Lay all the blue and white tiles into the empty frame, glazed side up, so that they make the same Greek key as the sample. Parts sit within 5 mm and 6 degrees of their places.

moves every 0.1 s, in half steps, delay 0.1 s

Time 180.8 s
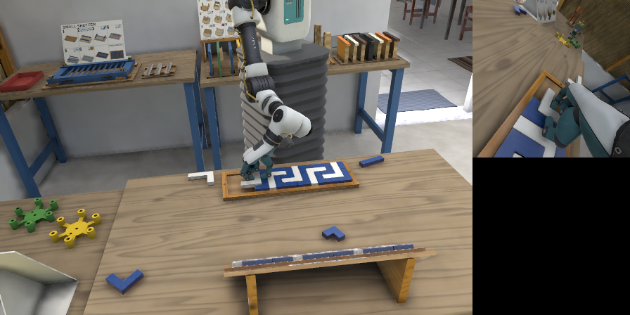C531 R503672495501600496401501490008t518530607i518562608m507545563r490542556l478542551e512626579

Rt500498500i500502500
Rt500495501i500504500
Rt500495500i499507500m500499503r500499502l500499501
Ri499505499m500499506r500498506l501498505
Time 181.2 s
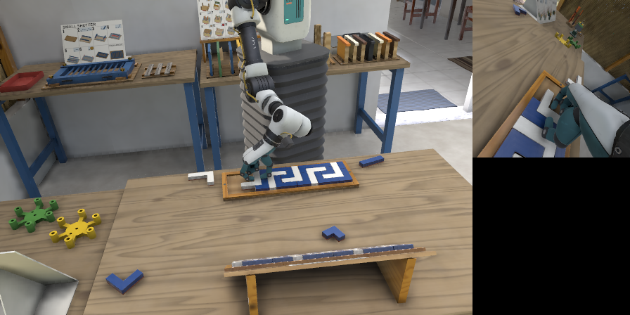C531 R503672495501600496401501490010t518529607i518563608m507545562r490542556l478542551e512626579

Rt499499499r500500505l500499504
Rm500500506r500499503l501498504
R502496501m500500505r500500502l500499504
R502488501m499499505r500500502l501499504
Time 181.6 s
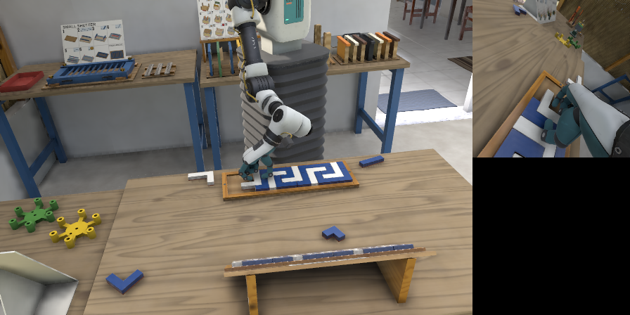C531 R503672495501600496401501490016t517525607i517569608m507544568r490541561l478540555e512626579

R502480501r500500502
R502476501r500500502
R502476501r500500502
R502482501r500500502
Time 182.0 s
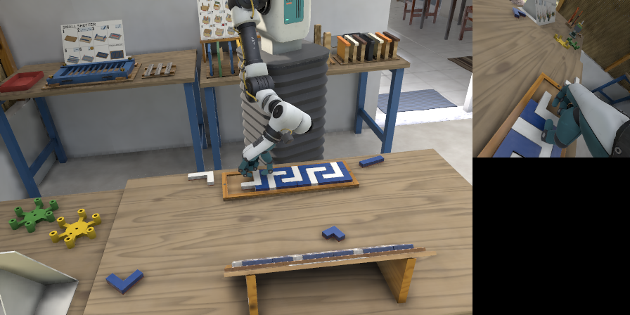C531 R503668495501600496401501490016t517525606i517569608m506543574r490541564l479539559e512626579

R502490501
hold
hold
hold
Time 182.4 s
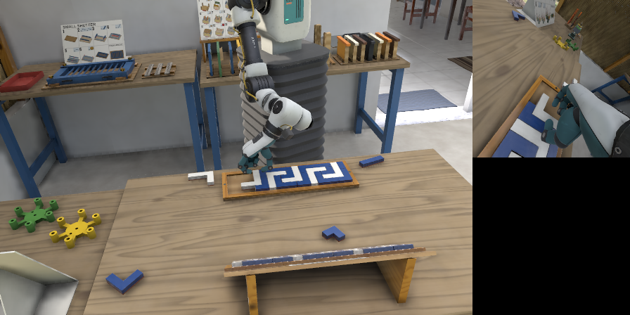C531 R503665495501600496401501490016t517525606i517569608m506543574r490541566l479539559e512626578

hold
hold
R502502504
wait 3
B501498503
B504492513
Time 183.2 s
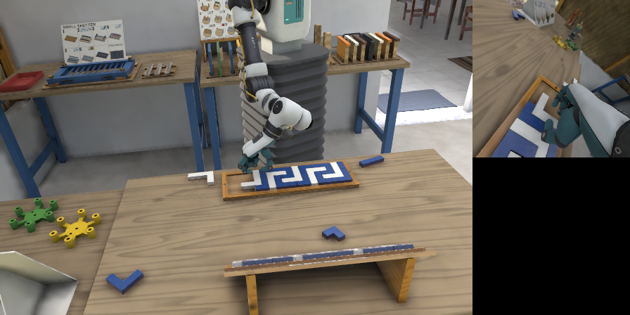C531 R503665495501600496401501490016t517525606i517569608m506543574r490541566l479539559e512626579

B508483528
B513474542
R498504496 B517467553
B520462562
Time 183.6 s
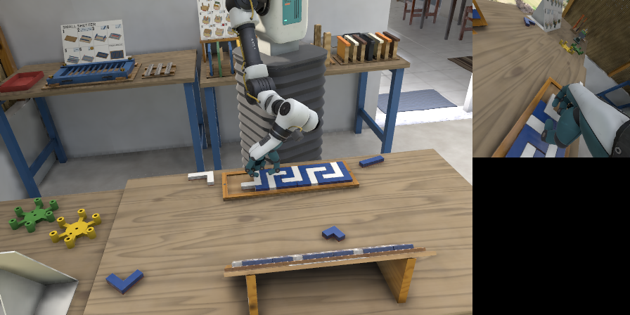C531 R510665488501600496402500482016t517525606i517569608m506543574r490541566l479539559e512626571

B522458568
B524456571
B524457571
B522459568
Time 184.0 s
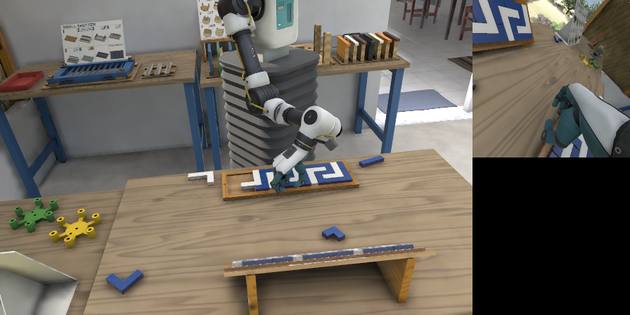C531 R526665469502600496406501465016t517525606i517569608m506543574r490541566l479539559e514626549

B520463563
B517468553
B513474542
B509482530
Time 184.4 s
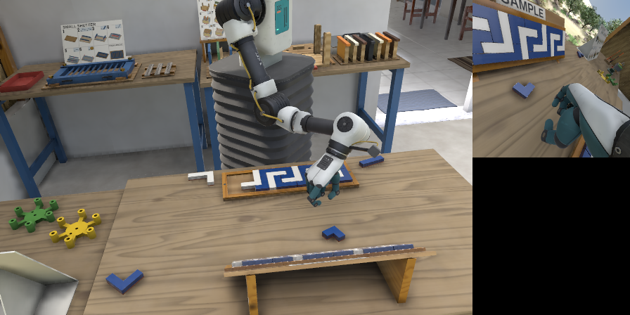C531 R551665452503600497416501446016t517525606i517569608m506543574r490541566l479539559e521626530

B505491515
hold
hold
hold
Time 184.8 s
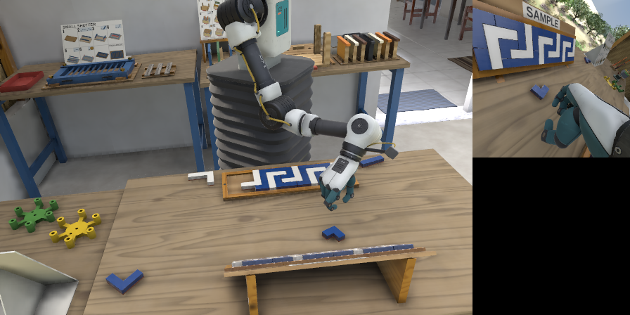C531 R558665448503600497419500441016t517525606i517569608m506543574r490541566l479539559e524626524

hold
hold
hold
hold
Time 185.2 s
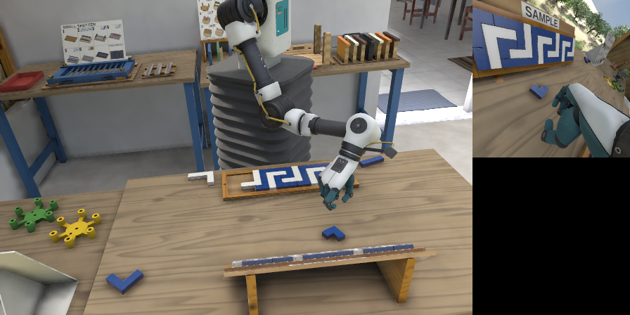C531 R558665448503600497419501441016t517525606i517569608m506543574r490541566l479539559e523626524

R498500499
R495496478502506501500
R489492454503510503500
R486498433503514503500
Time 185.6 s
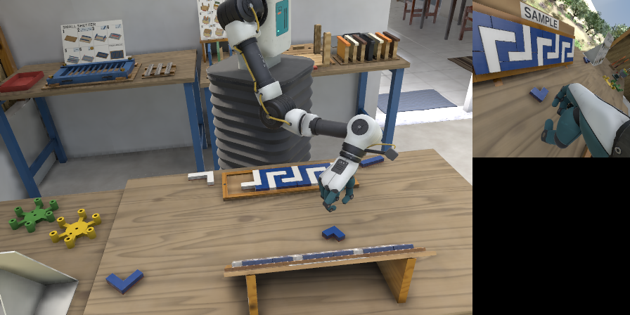C531 R557665446503600497418501442016t517525606i517569608m506543574r490541566l479539559e524625522

R483508425503518503500
R485518440503514503500
R490524465502508501500
R496516486
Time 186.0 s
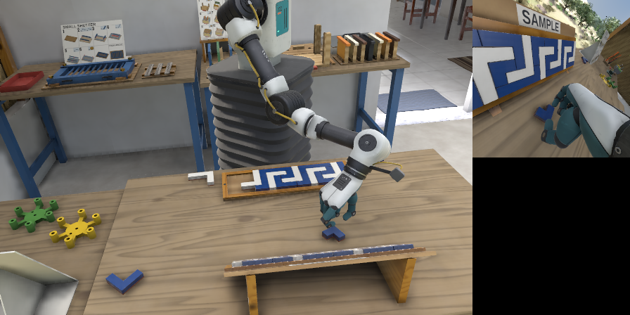C531 R554667431500600501412500452016t517525606i517569608m506543574r490541566l479539559e528616510

hold
hold
hold
R500512503
R500520503499502502500
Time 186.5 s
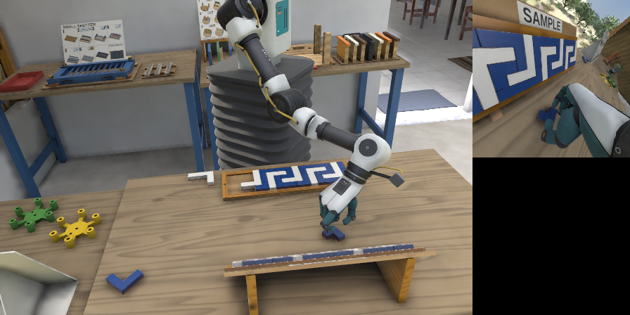C531 R553668430500600500412500453016t517525606i517569608m506543574r490541566l479539559e529614508

R502526501
R502526501
R500522503
R500514503
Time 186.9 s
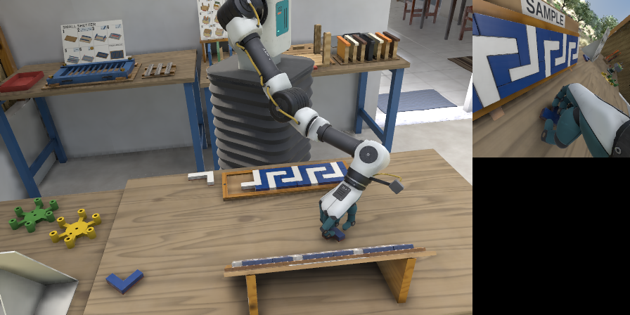C531 R553674430500600500411500454016t517525606i517569608m506543574r490541566l479539559e531613508

R500508503
hold
hold
hold
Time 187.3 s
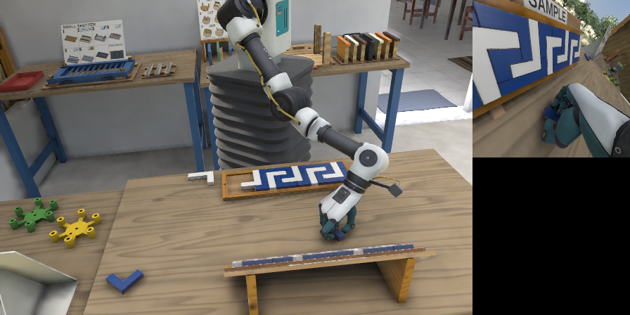C531 R553676430500600500411500454016t517525606i517569608m506543574r490541566l479539559e531613508

Rt501505500i501495500
hold
Ri500495500
Rt500502500i500495500
Ri501495500
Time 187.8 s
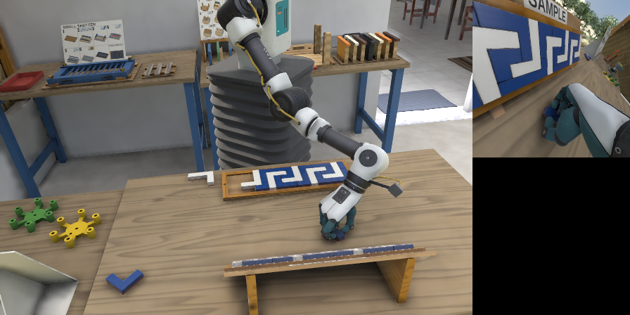C531 R553676430500600500411500454009t518529606i518565608m506543574r490541566l479539559e531613508

Rt499499499i500498499
Rt500504498i501495497m500500498r500500498l500501498
Rt501509496i502492495m501500497r500500497l500500497
R500492500t501510496i501491495m501500497l501500497
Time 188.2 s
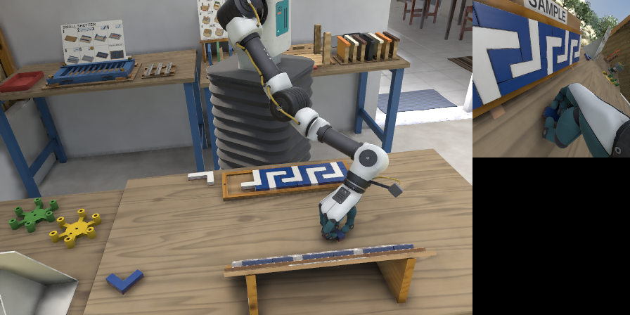C531 R553676430500600500411500454008t517530606i518562607m506543573r490541565l479539558e531613508

R502478501t502512495i502488495m500500497r500500497l501501497
R500468503t501512495m500500497r500500497l501501498
R500460503m500500497l500500498
R499464502m500500497r500500497l500500498
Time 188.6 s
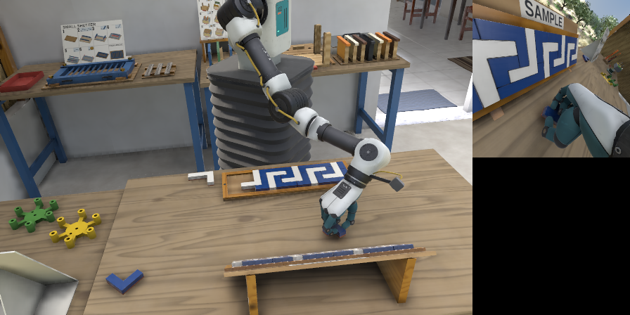C531 R553670430500600500411500454007t518530607i519562608m506543569r490541561l479540555e530614508

R499474502
R499484502t501512494m500500497r500501497l500501498
hold
hold
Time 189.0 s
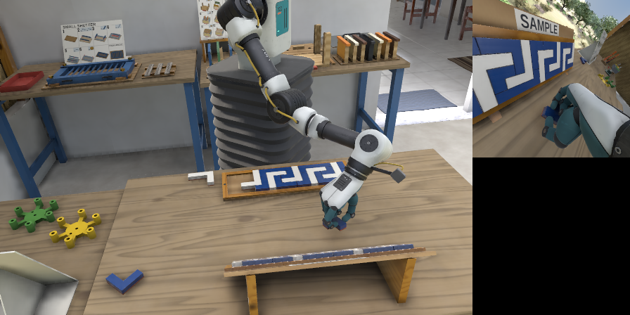C531 R553665430500600500411500454007t518530607i519562608m506543565r491541558l479540552e529614508

Ri501488493m500501498r499501499l500501499
hold
B498499501
B493495504
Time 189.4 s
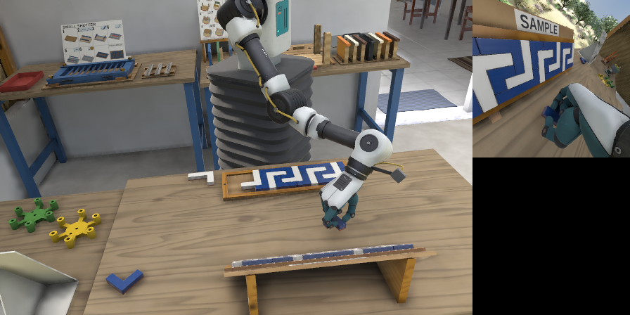C531 R553665430500600500411500454008t518530607i518562608m506544563r490542557l478541551e529614508

B486490509
B478485513
B472481516
B467477519
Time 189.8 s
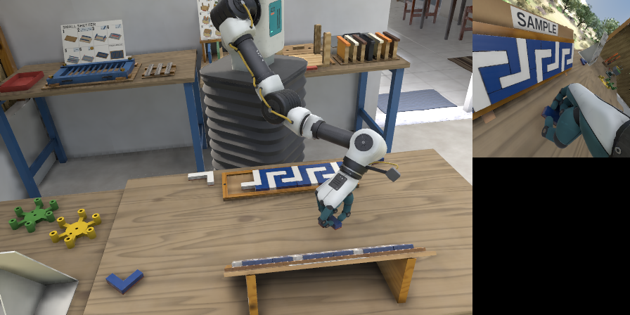C531 R549665431499600500413499451008t518530607i518562608m506544563r490542556l478541551e524614508

B464474522
B462473523
B463473523
B464474522
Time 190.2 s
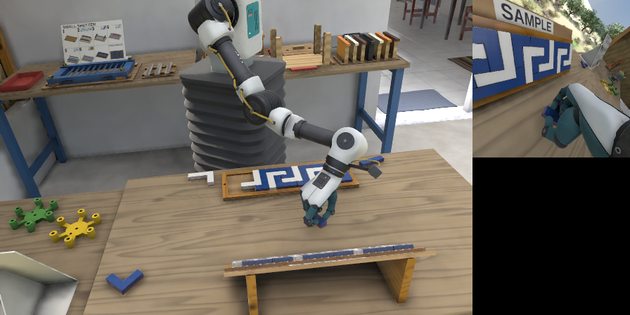C531 R540665433500600500416500445008t518530607i518562608m506544563r490542556l478541551e511614508

B467476520
B471480517
B477484514
B483488510
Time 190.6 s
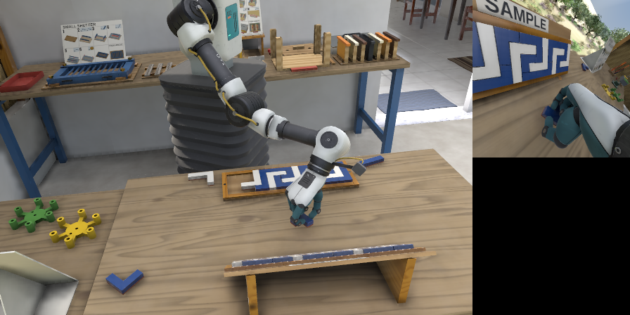C531 R533665434500600500419500441008t518530607i518562608m506544563r490542556l478541551e498614508

B491493506
hold
hold
hold
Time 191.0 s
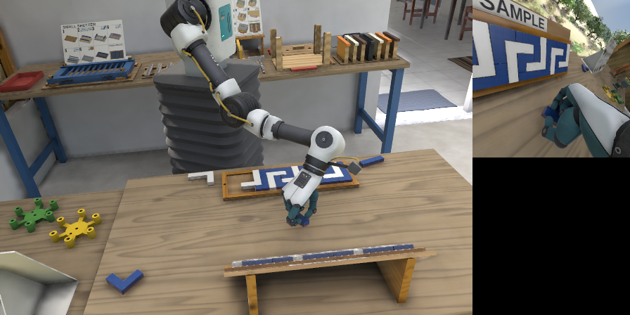C531 R530665435500600500421500439008t518530607i518562608m506544563r490542556l478541551e494614508

hold
hold
hold
hold
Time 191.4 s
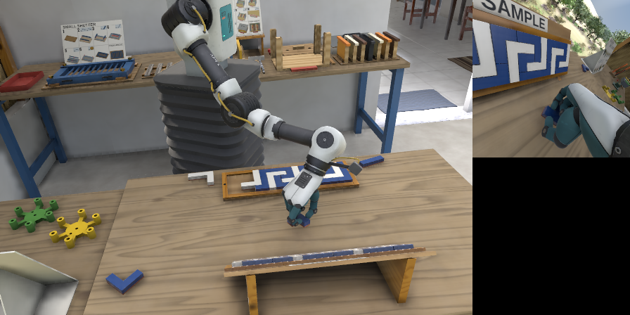C531 R531665435500600500421500439008t518530607i518562608m506544563r490542556l478541551e494614507

R499498507500486500500
R498494514500468500500
R495494522500450500500
R494496526500436500500
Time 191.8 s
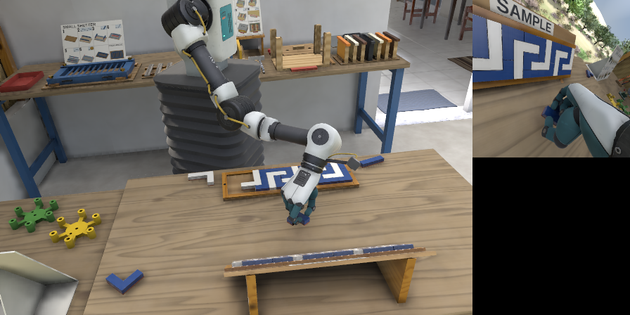C531 R530664436500600500431500427008t518530607i518562608m506544563r490542556l478541551e490617509

R492498530500430500500
R492498530500430500500
R494500529500430500500
R494500529500430500500
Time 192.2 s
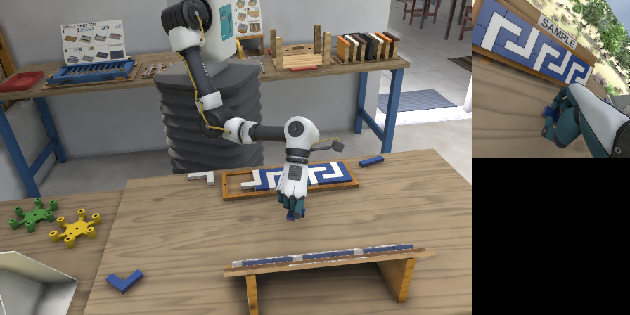C531 R529664442500600500476500403008t519530607i518562608m506544563r490542556l478541551e474627516

R492500530500430500500
R492500530500428500500
R490500531500428500500
R490500531501430498500
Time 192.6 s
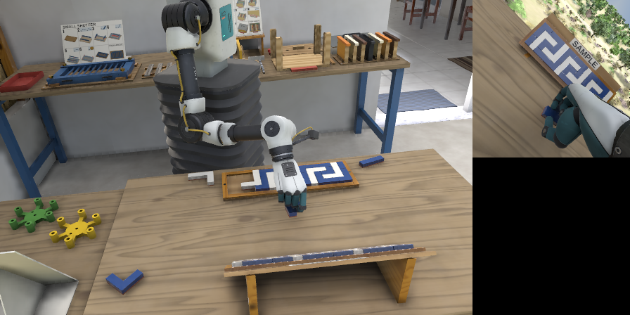C531 R527664448499600499530500404008t519530607i518562608m506544563r490542556l478541551e457631518

R491502532501430498500
R490502531500430500500
R490502531500430500500
R488502532503430500500
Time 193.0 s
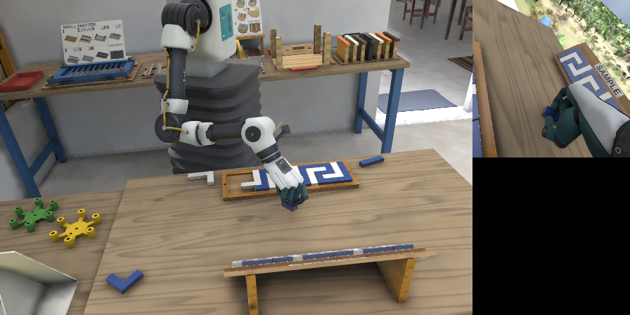C531 R525664454500600499569500428008t519530607i518562608m506544563r490542556l478541551e440628513

R487502531503430500500
R487502531500430500500
R486502532500428500500
R483504533503428500500
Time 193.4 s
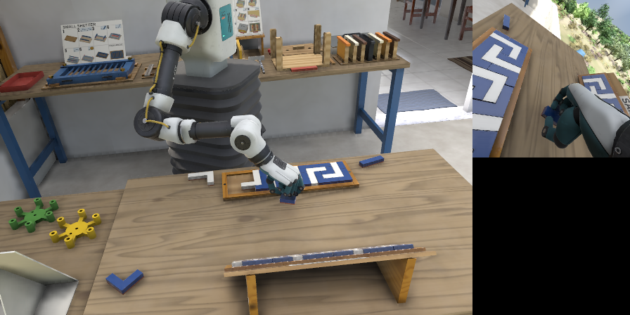C531 R522664462500600499598500479008t519530607i518562608m506544563r490542556l478541551e428619503

R483504533503430500500
R481504531502430501500
R480504533502430501500
R477504536502430501500
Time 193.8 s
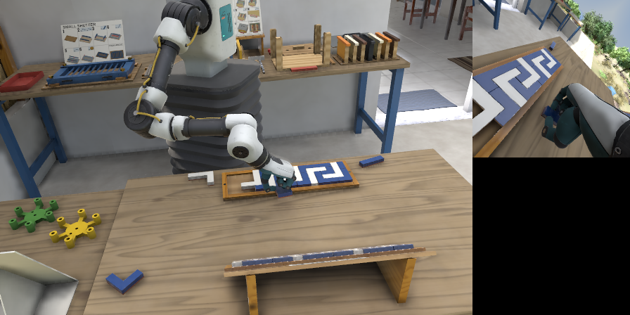C531 R519664468500600499597500525008t519530607i518562608m506544563r490542556l478541551e424610494

R476504537502428501500
R473504538502428501500
R469504539502430501500
R464506543502430501500
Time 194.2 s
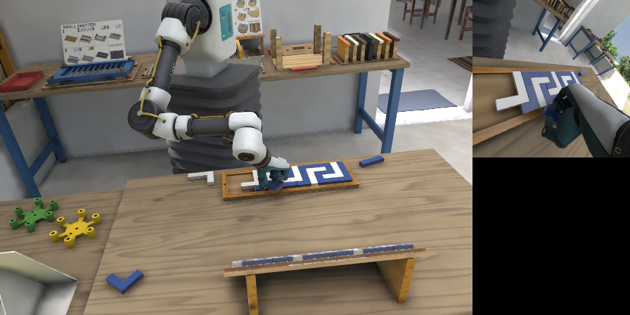C531 R513665478500600500566500575008t519530607i518562608m506544563r490542556l478541551e427610492

R458506546499428502500
R451506551499430502500
R445506553500438503500
R441506550500446503500
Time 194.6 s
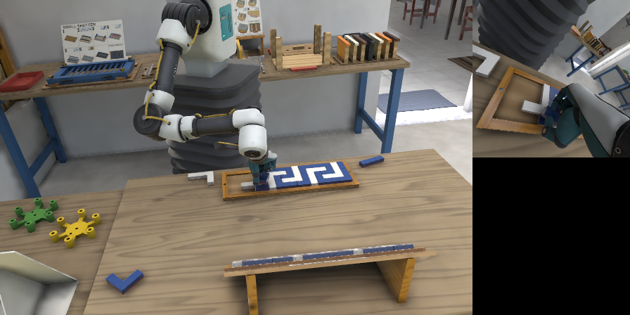C531 R503666488501600499520500598008t519530607i518562608m506544563r490542556l478541551e430614495

R451508539500462503500
R465510525500480503500
R484508513500492503500
R496504505
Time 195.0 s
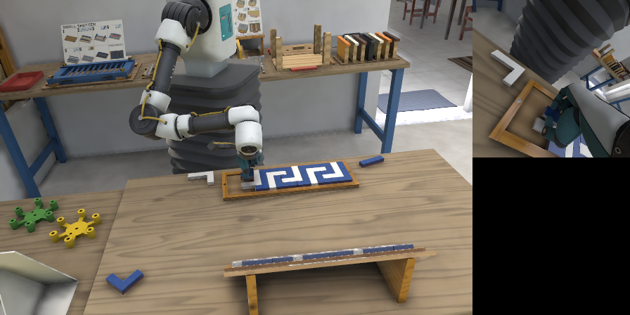C531 R494668495500600499495501600008t519530607i518562608m506544563r490542556l478541551e426615499

hold
hold
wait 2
R500502500499496502500
R499502502497488503500
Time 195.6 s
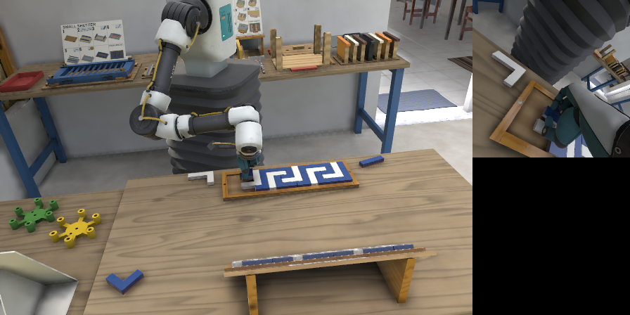C531 R493668495500600500495500600008t519530607i518562608m506544563r490542556l478541551e426616500

R500502503497488503500
R500502503t499512494m500501500r500501499
R499504502
R500510500
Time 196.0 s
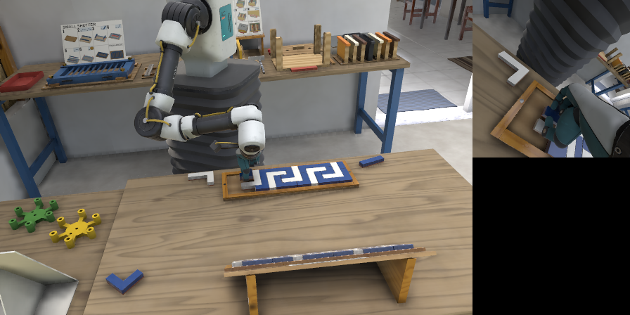C531 R493668496498600498489502599008t518530607i518562608m506545563r490542556l478541551e428618502

R502512501
R503512503
R500512503
R502512501
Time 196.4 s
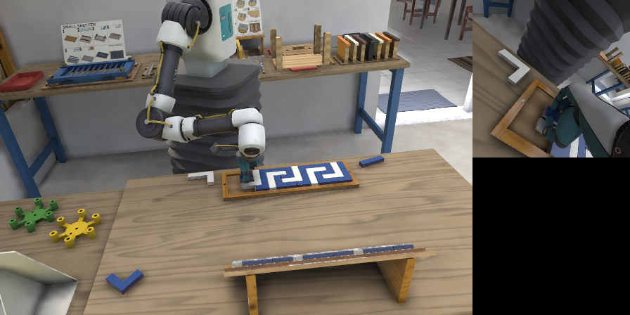C531 R493670496498600498489501599008t517530607i518562608m506545563r490543556l478541551e429620504

R502510501
R506506500
hold
hold
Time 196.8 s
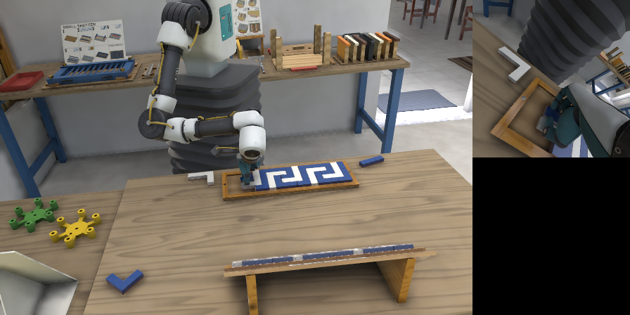C531 R493672495498600498489501599008t517530607i518562608m506545563r490543556l478541551e430621505

R503500500
hold
R502502501
Rt500508496i501492496
Rt500502499i500498499
